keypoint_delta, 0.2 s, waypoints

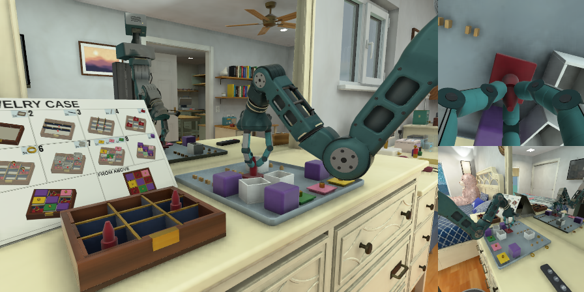R 100 160 711, 0 100 1, 40 1 -92, 11, tips 0 -14 152, 11 6 152, -12 7 152. Base. Camera 238, 0 15 99, 100 2 0

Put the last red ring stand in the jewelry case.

R484464485500499492491499512t500508496i489493493m510495494 B500500500
